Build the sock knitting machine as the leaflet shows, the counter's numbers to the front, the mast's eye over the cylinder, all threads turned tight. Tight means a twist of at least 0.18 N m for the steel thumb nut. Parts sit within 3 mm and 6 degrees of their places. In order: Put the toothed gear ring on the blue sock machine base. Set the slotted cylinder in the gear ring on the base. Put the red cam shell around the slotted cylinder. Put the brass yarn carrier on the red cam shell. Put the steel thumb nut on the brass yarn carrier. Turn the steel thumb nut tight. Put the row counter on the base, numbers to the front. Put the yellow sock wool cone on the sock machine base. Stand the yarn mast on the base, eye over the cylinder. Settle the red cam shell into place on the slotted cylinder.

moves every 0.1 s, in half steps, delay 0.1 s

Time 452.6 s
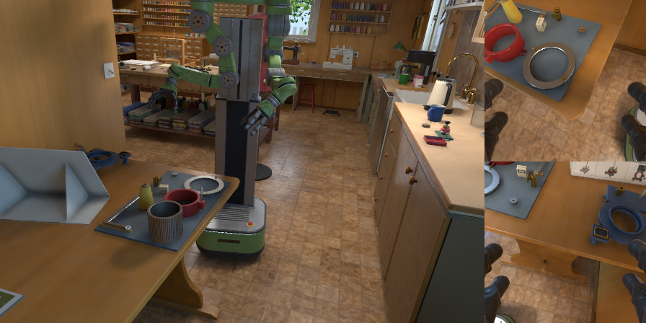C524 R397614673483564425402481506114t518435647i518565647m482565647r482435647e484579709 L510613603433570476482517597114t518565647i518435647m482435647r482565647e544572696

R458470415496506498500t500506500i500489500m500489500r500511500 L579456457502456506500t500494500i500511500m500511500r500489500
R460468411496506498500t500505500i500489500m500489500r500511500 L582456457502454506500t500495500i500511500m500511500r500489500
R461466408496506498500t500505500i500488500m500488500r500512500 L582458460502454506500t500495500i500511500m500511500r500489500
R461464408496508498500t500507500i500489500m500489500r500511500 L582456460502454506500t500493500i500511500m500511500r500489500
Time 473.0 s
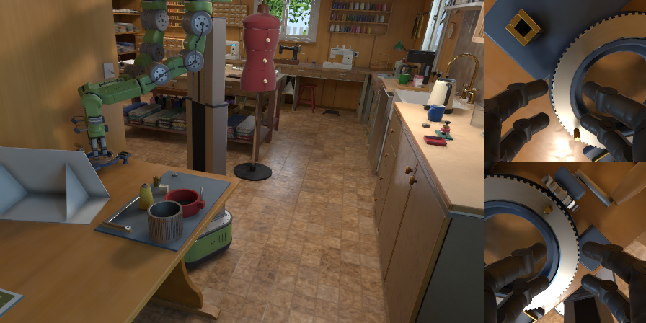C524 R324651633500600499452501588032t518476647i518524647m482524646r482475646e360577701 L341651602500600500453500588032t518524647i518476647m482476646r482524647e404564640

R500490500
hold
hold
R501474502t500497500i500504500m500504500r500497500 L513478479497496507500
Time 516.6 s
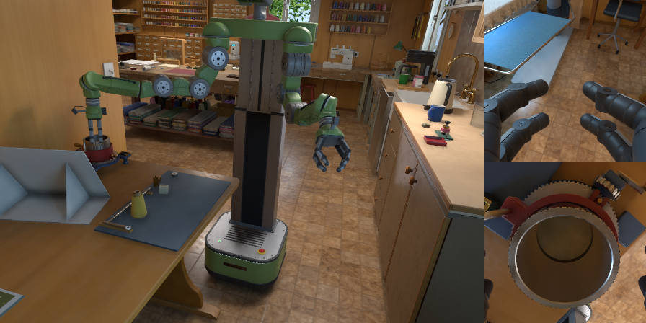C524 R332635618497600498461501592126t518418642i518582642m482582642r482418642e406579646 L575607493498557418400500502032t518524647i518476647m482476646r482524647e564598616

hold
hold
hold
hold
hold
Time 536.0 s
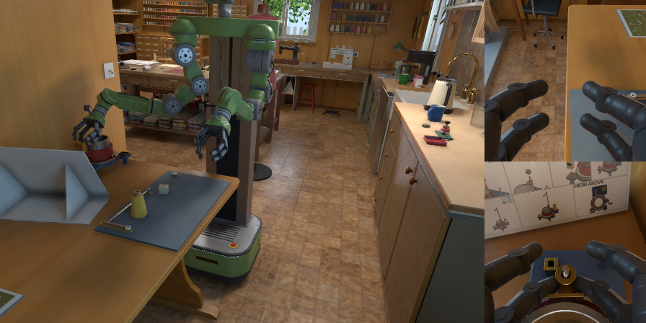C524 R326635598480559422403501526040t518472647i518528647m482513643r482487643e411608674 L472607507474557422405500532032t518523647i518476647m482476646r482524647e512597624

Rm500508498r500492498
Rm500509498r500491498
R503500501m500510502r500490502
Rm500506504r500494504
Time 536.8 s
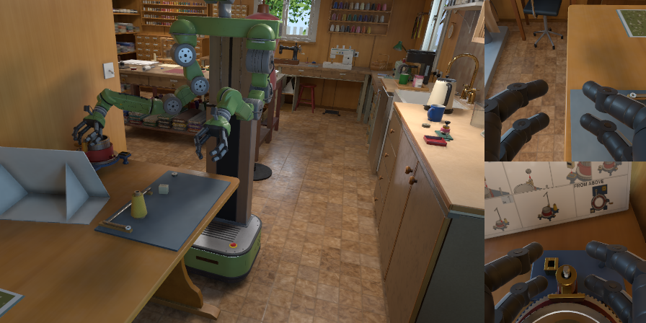C524 R327635597480559422403501526040t518472647i518528647m482526646r482474646e411608674 L472607507474557422405500532032t518523647i518476647m482476646r482524647e512597624

R501486502
R501472502
R501460502
R502454503
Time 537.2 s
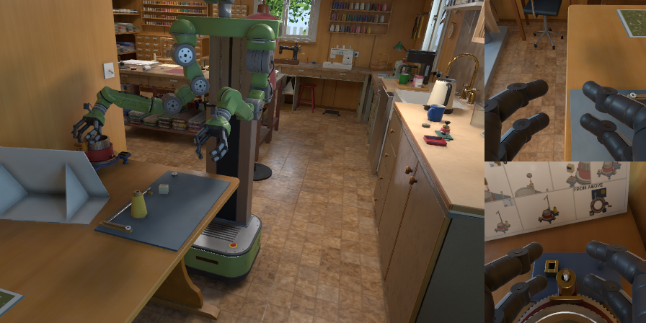C524 R327632597480559422403501526040t518472647i518528647m482526646r482473646e410608674 L472607507474557422405500532032t518523647i518476647m482476646r482524647e512597624

R502456503
R501464502
R501478502
hold
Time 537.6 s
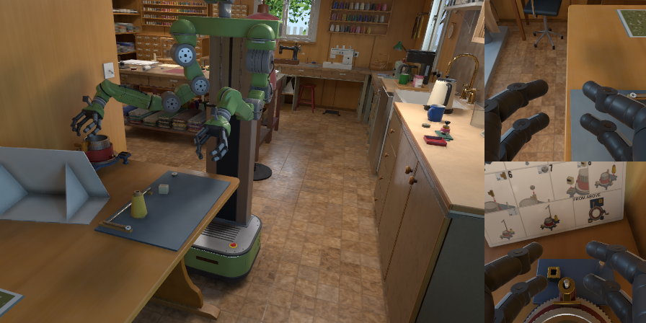C524 R326624598479559422403501526040t518472647i518528647m482526646r482473646e409605674 L472607507474557422405500532032t518523647i518476647m482476646r482524647e512597624

hold
R501500502
hold
hold
R508492497512486499500m500502500r500499500
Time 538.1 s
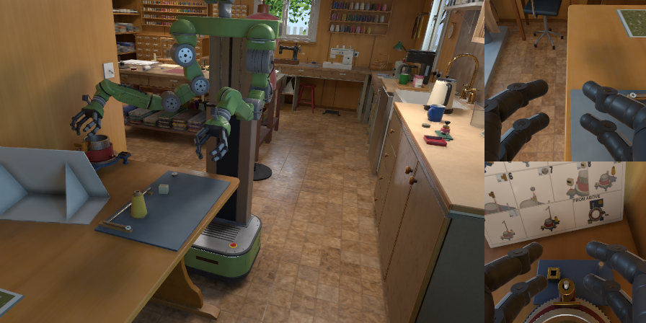C524 R326624598480559422403501526040t518472647i518528647m482526646r482473646e409605674 L472607507474557422405500532032t518523647i518476647m482476646r482524647e512597624

R518488491522472497500
R533490481527464497500
R548502475527462497500
R568512469529462500500
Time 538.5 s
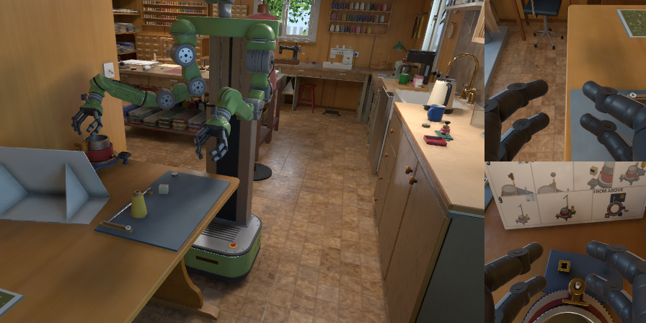C524 R331623595495570429400500507040t518472647i518528647m482528646r482473646e403601670 L472607507474557422405500532032t518523647i518476647m482476646r482524647e512597624

R582518465529462500500
R594524464526464502500
R598528466524466503500
R603532470522470504500
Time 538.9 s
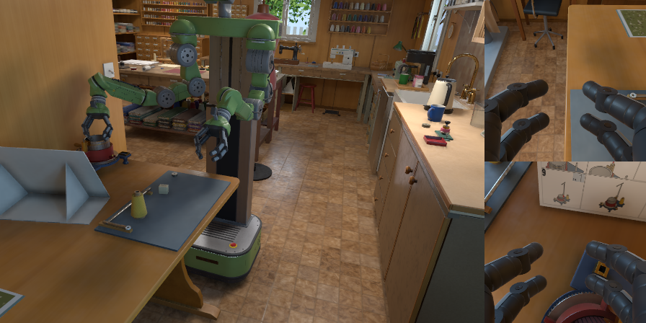C524 R349628588510582444402500481040t518472647i518528647m482528646r482473646e403597665 L472607507474557422405500532032t518523647i518476647m482476646r482524647e512597624

R603532474521470506500
R604532479519472507500
R603530482519474507500e533510495
R604532486519474507500e532512498
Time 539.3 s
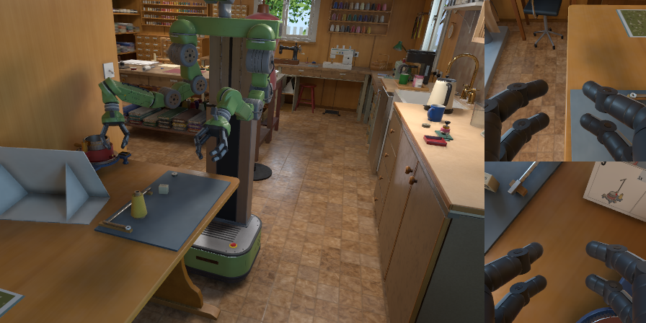C524 R370635583516590460408499462040t518472647i518528647m482528646r482473646e410598663 L472607507474557422405500532032t518523647i518476647m482476646r482524647e512597624

R604532491516474506500e531512499 Le499500498
R604532493514476507500
R606534497514476507500
R607532501516476509500
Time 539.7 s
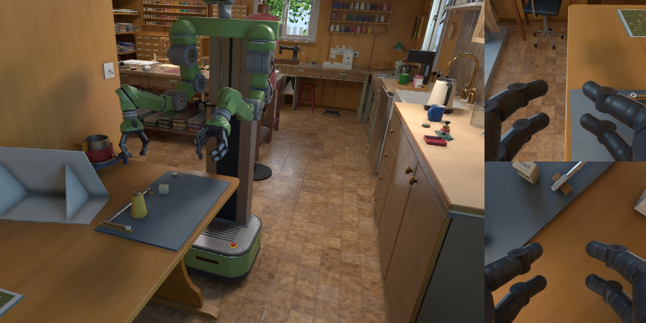C524 R391642582516595474416499446040t518472647i518528647m482528646r482473646e417600664 L472607507474557422405500532032t518523647i518476647m482476646r482524647e512598624

R606530504514476510500
R605530507511478509500
R605532509511478509500
R605530514512476511500
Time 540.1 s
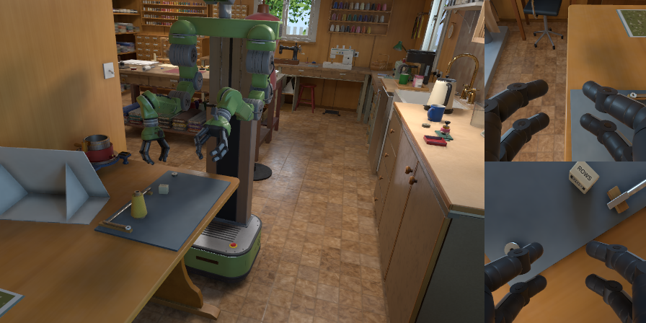C524 R413649583512598485426499433040t518472647i518528647m482528646r482473646e422601666 L472607507474557422405500532032t518523647i518476647m482476646r482524647e512598624

R607530516512476511500
R602526516512478511500
R593524517511478509500
R576518517508482509500
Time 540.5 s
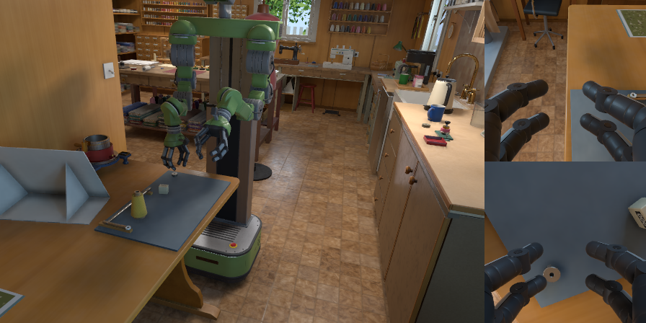C524 R434655586504600495438499422040t518472647i518528647m482528646r482473646e427602666 L472607507474557422405500532032t518523647i518476647m482476646r482524647e512598624

R555514514504486507500
R530506509502492503500
R511502505
R501498502
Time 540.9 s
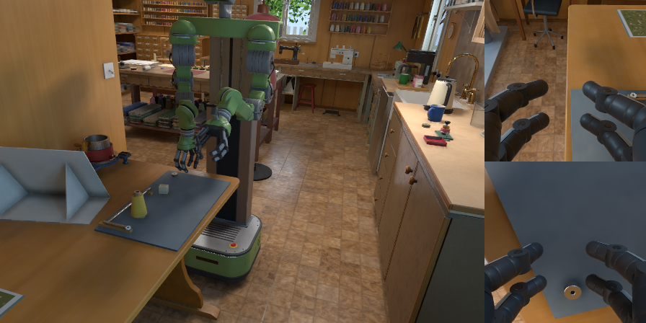C524 R443657588499600499445499417040t518472647i518528647m482528646r482473646e429602665 L472607507474557422405500532032t518523647i518476647m482476646r482524647e512598624

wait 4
R499500503
hold
hold
hold
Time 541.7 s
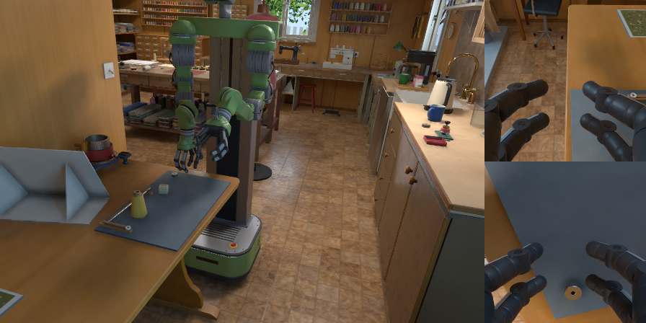C524 R443658588500600499445499417040t518472647i518528647m482528646r482473646e429602665 L472607507474557422405500532032t518523647i518476647m482476646r482524647e512598624

B500496500
B498484499
B497471498
B496464498
B497470498
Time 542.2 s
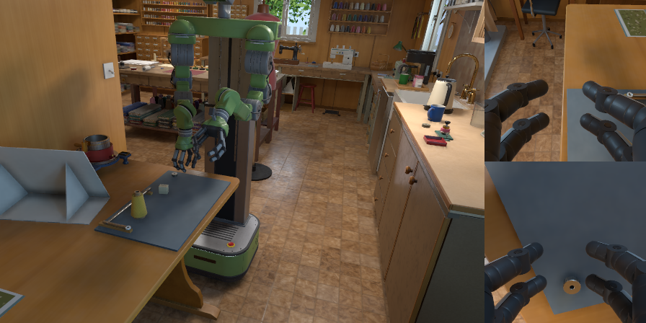C524 R439658590499600499444499417040t518472647i518528647m482528646r482473646e424602667 L468608508473557423405499532032t518523647i518476647m482476646r482524647e506598626

B498483499
hold
hold
hold
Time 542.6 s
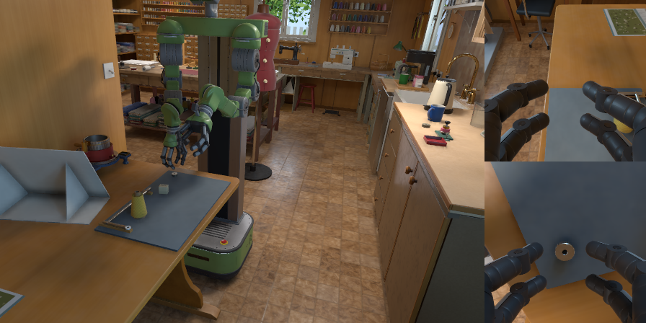C524 R428658595501600498444499417040t518472647i518528647m482528646r482473646e416602671 L456606514474557422405501532032t518524647i518476647m482476646r482524647e498598630

hold
hold
hold
hold
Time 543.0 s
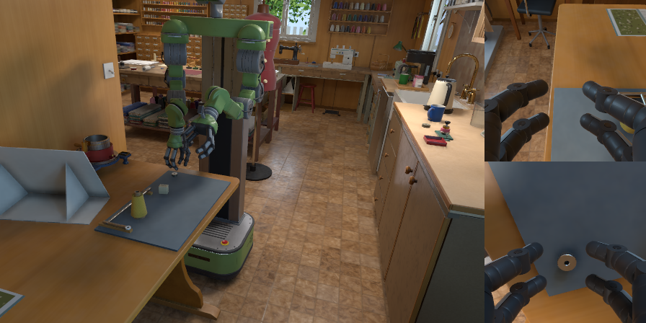C524 R431658594500600499444499417040t518472647i518528647m482528646r482473646e417602671 L459607512473557422405500532032t518523647i518476647m482476646r482524647e499598630

hold
hold
hold
R502514499
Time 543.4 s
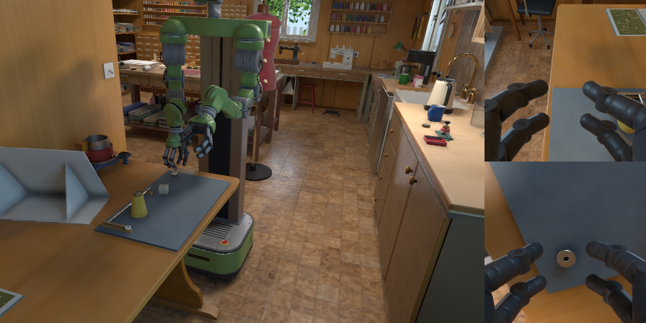C524 R430658594500600499444499417040t518472647i518528647m482528646r482473646e417602671 L458607512473557422405500532032t518523647i518476647m482476646r482524647e499598630

R503528498502500499500
R502538499503500501500
R502538499
R503534501
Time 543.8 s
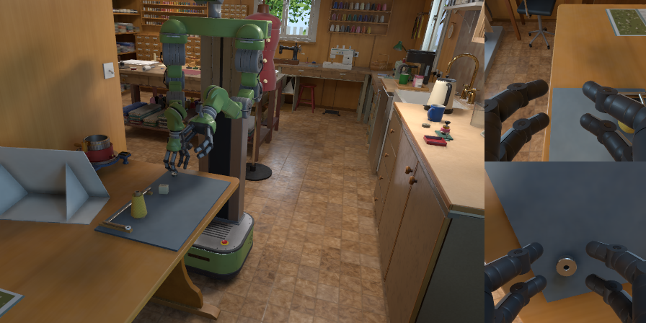C524 R431662594500600500444500417040t518472647i518528647m482528646r482473646e417603669 L459607512473557422405500532032t518523647i518476647m482476646r482524647e499598630

R501526502
R499520503
R499516503
hold
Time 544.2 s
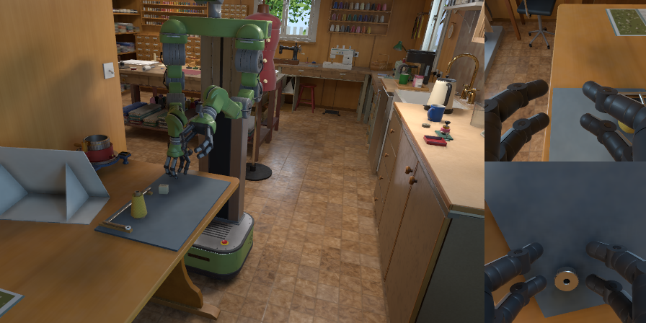C524 R431669593500600501444500417040t518472647i518528647m482528646r482473646e417605669 L459607512473557422405500532032t518523647i518476647m482476646r482524647e499598630

R501502502
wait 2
Rm500497501r500503501
Rm500493499r500507499
hold
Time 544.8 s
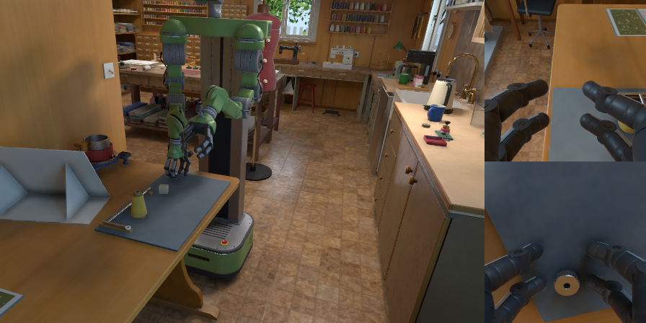C524 R431670594500600500444500417040t518472647i518528647m482528646r482473646e417606669 L459607512473557422405500532032t518523647i518476647m482476646r482524647e499598630

Rm500493498r500507498
Rm500493498r500507498
Rm500493498r500507498
Rm500493498r500507498
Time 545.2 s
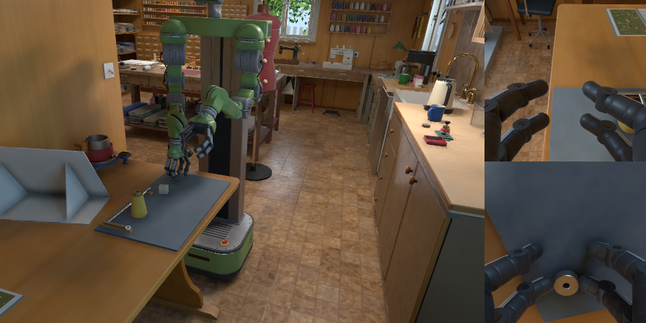C524 R431670594500600500444500417040t518472647i518528647m482520645r482481645e417606669 L459607512473557422405500532032t518523647i518476647m482476646r482524647e499598630

hold
hold
R498486501
R498468501500502500500
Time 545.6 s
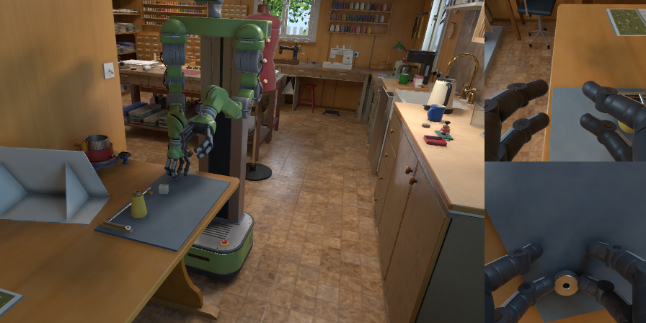C524 R431670594500600500444500417040t518472647i518528647m482519645r482482645e417606669 L459607512473557422405500532032t518523647i518476647m482476646r482524647e499598630

R493444500500514500500
R482428498500526500500
R463416491500536500500e494472487
R442416486500542500500e491480479
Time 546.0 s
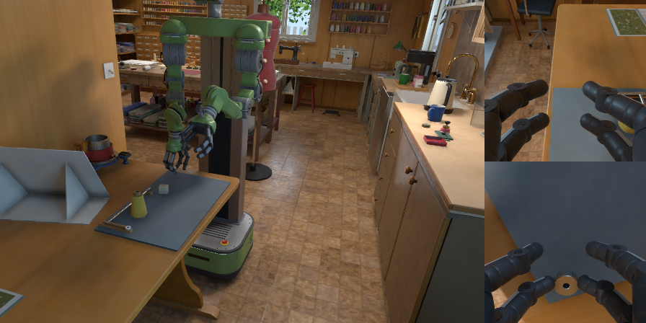C524 R429660593500600500437500422040t518472647i518528647m482519645r482482645e417602669 L459607512473557422405500532032t518523647i518476647m482476646r482524647e499598630

R423422482500542500500e487484473
R411430482500540500500e483484471
R404440482501536502500e478482467
R400448483501534502500e474478464
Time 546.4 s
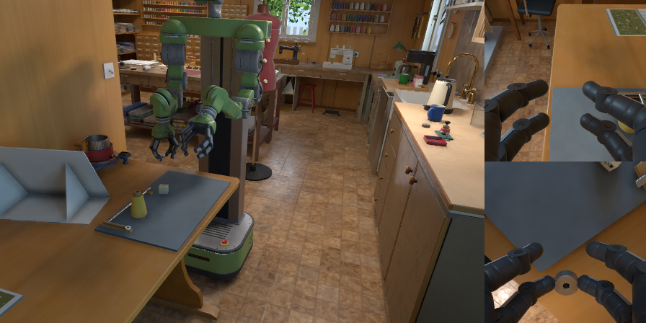C524 R415644589500600499417500444040t518472647i518528647m482519645r482482645e414598665 L459607512473557422405500532032t518523647i518476647m482476646r482524647e499598630

R399454486501534502500e471482464
R396458488500534500500
R393464492500532500500
R393464494499532503500
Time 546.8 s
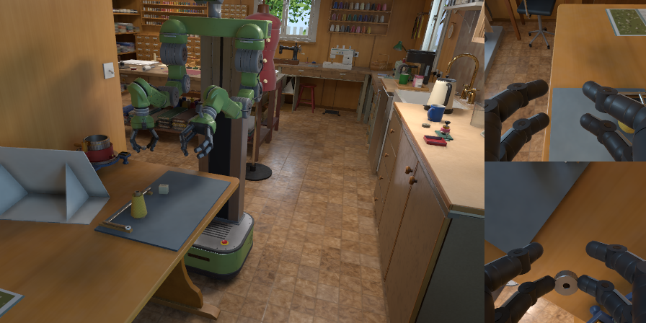C524 R394635586501600500406501465040t518472647i518528647m482519645r482482645e408594659 L459607512473557422405500532032t518523647i518476647m482476646r482524647e499598630

R392470497499532503500
R390472501499532503500
R391476506499534503500
R391478510499534503500
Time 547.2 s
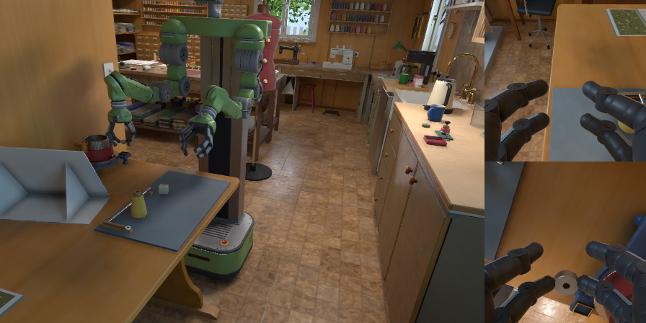C524 R372629585501600500401501488040t518472647i518528647m482519645r482482645e400588653 L458607512473557422405500532032t518523647i518476647m482476646r482524647e499597630

R391482513498536501500
R391484517498538501500
R390488523499540503500
R393492528499544503500
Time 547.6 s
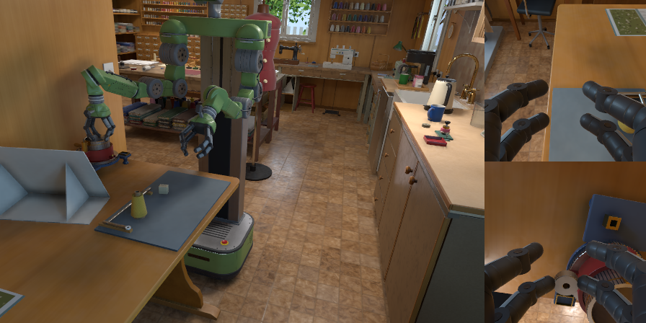C524 R349625587501600500401501513040t518472647i518528647m482519645r482482645e389582649 L458607512473557422405500532032t518523647i518476647m482476646r482524647e499598630

R403498528499548503500
R416502529499550503500
R439510524499550503500
R462514516498548501500
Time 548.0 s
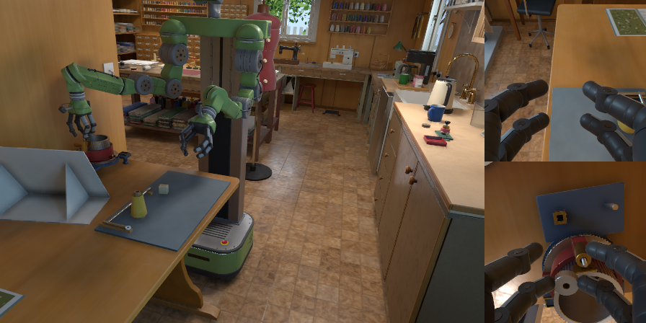C524 R328624592500600500411500545040t518472647i518528647m482519645r482482645e379578648 L458607512473557422405500532032t518523647i518476647m482476646r482524647e499598630

R484510506498532501500
R497502502
hold
hold
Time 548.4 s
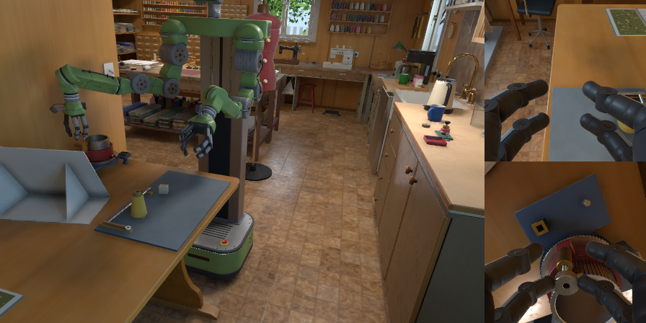C524 R323626594500600500424500564040t518472647i518528647m482519645r482482645e376578648 L458607512474557422405500532032t518523647i518476647m482476646r482524647e499597630

hold
hold
R504498502
hold
hold
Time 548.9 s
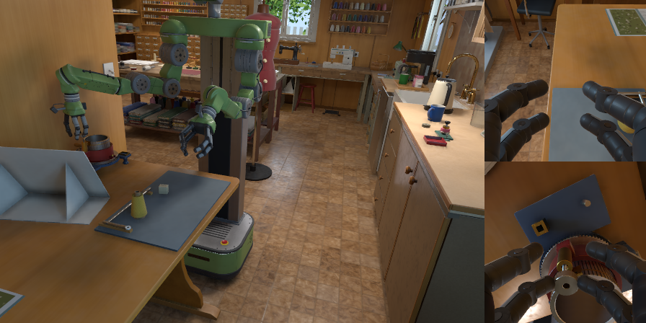C524 R323626594500600500423500564040t518472647i518528647m482519645r482482645e376578648 L458607512474557422405500532032t518523647i518476647m482476646r482524647e499597630

hold
R503504501
R504510499
R504514502503500501500
R504510502
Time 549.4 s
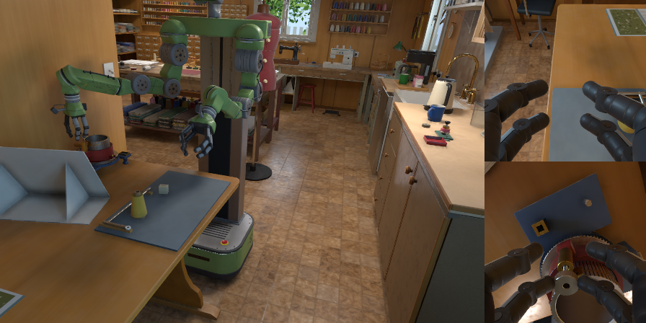C524 R323628594500600500423500564040t518472647i518528647m482519645r482482645e377579649 L458607512474557422405500532032t518523647i518476647m482476646r482524647e499597630

R501508502500500500500
R503508501
R501510502
R503508501
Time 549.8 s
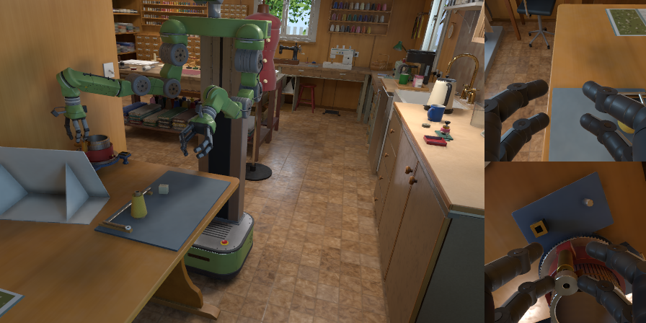C524 R323630594500600500423500564040t518472647i518528647m482519645r482482645e377580648 L458607512474557422405500532032t518523647i518476647m482476646r482524647e499597630

R501504502
hold
hold
Rt500503500i500497500m500504502r500496502
Rt500505500i500495500
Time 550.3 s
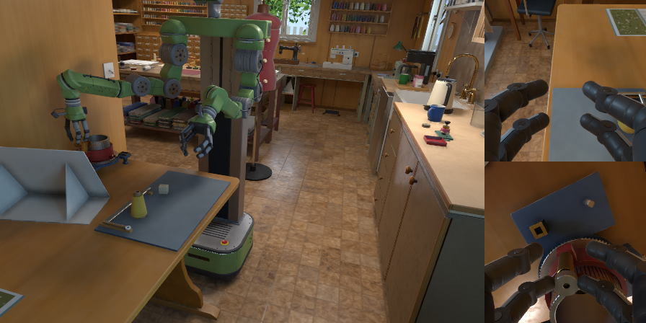C524 R323631594500600500423500564040t518472647i518528647m482519645r482482645e377580648 L458607512474557422405500532032t518523647i518476647m482476646r482524647e499597630

Rt500505500i500495500
Rt500502500m500498500r500502500
R504498502t500505499i500492498m500491498r500508498
R507498507t500502499i500497499m500497499r500503499e504510502
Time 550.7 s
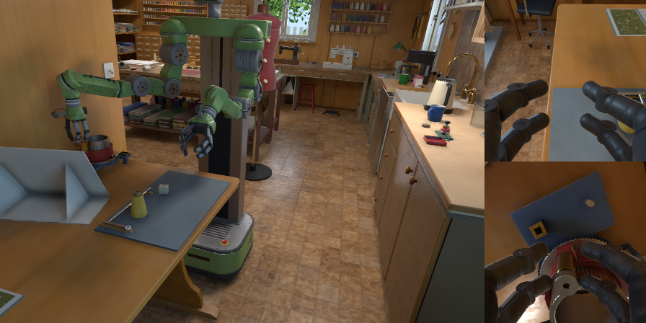C524 R323632594500600500423500564030t518477647i518523647m482522647r482479647e377581648 L458607512474557422405500532032t518523647i518476647m482476646r482524647e499598630

R511500512t500501500i500500501m500501500r500498500
R513500516i500503501m500502501r500497501
R513498516m500502501r500497501
R511500517m500501500r500499500
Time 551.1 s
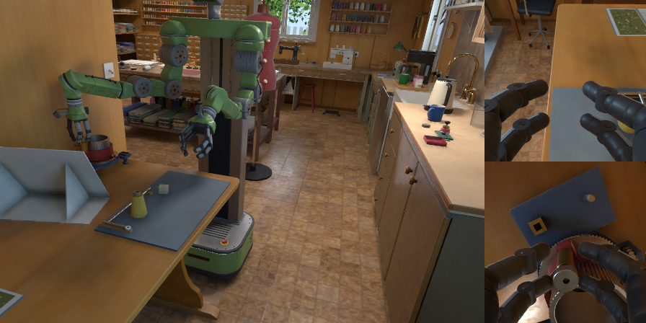C524 R325632596500600500423500564026t518479646i518521647m482521646r482480646e378582650 L458607512474557422405500532032t518523647i518476647m482476646r482524647e499598630

R510502515500492500500
R508500509500456500500
R505500504500414500500
R503498501500392500500
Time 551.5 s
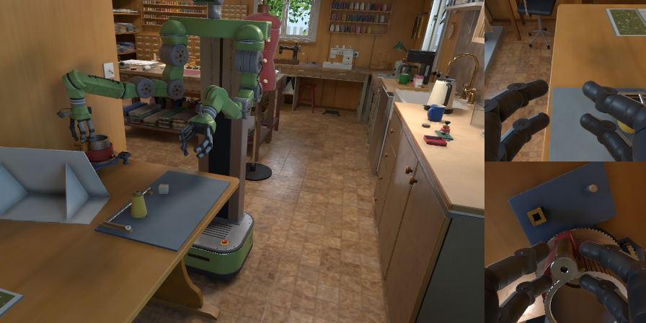C524 R326632598500600500416500555028t518479646i518522647m482522646r482479646e380584652 L458607512474557422405500532032t518523647i518476647m482476646r482524647e499598630

R501500502500388500500
R501498502500386500500
R502498503500386500500
R501498502500386500500
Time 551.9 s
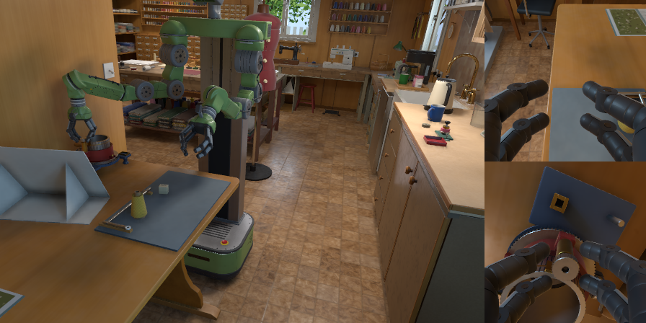C524 R326632598500600500402500479028t518479647i518522647m482522646r482479646e379587652 L458607512474557422405500532032t518523647i518476647m482476646r482524647e499598630

R501498502500388500500
R501498502500388500500
R501498502500386500500e499504498
R501498502500386500500
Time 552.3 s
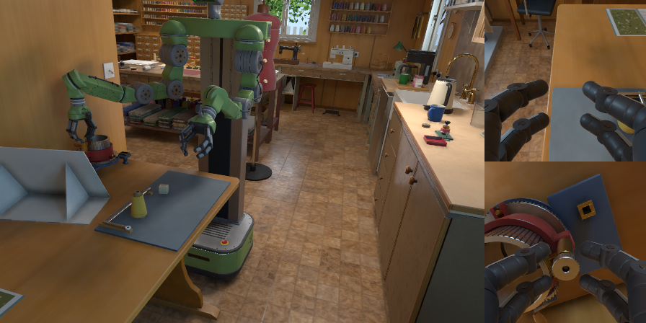C524 R326632598500600500447500415028t518479647i518522647m482522646r482479646e379590651 L458607512474557422405500532032t518523647i518476647m482476646r482524647e499598630

R504498502500388500500e497500495
R504500502500386500500e498500497
R503498501500386500500e498496497
R501498502500386500500e498498497
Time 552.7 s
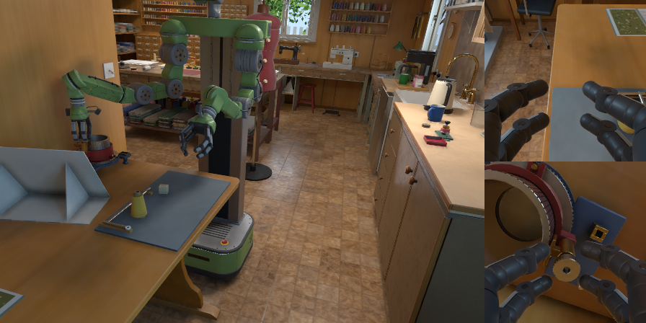C524 R326632598501600500525500403028t518479647i518522647m482522646r482479646e379591651 L458607512474557422405500532032t518523647i518476647m482476646r482524647e499597630

R501498502500386500500e498500497
R501498502500388500500e498498497
R503498501500388500500e501498497
R503496501498386501500
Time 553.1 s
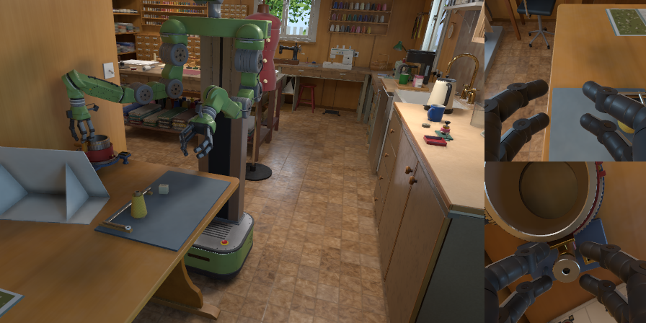C524 R326632598501600500587499450028t518479647i518522647m482522646r482479646e378590651 L458607512474557422405500532032t518523647i518476647m482476646r482524647e499597630

R504498502498386501500
R501498502500386500500
R501498502500386500500
R501498502500386500500
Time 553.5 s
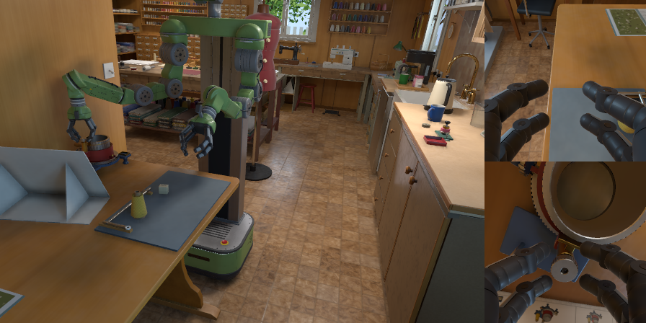C524 R326632598501600500596499529028t518479647i518522647m482522646r482479646e378593650 L458607512474557422405500532032t518523647i518476647m482476646r482524647e499597630

R501498502500388500500
R504498502500388500500
R504498502498394501500
R503498501498432501500
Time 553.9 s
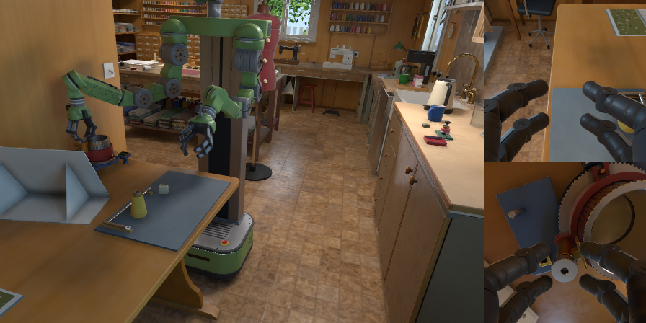C524 R326632598501600501546499589028t518479647i518522647m482522646r482479646e377596649 L458607512474557422405500532032t518523647i518476647m482476646r482524647e499597630

R501498502500474500500
R501498502500496500500
hold
hold
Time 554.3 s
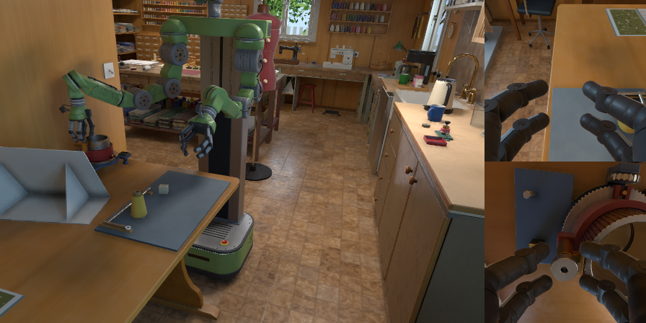C524 R326632598500600500516500599028t518479647i518522647m482522646r482479646e377597649 L458607512474557422405500532032t518523647i518476647m482476646r482524647e499597630

Rt500503500i500497500m500498500r500502500
Rt500505500i500495500m500495500r500504500
Ri500495500r500504500
Rt500505500i500495500m500495500r500504500
Rt500505500i500495500m500495500r500504500
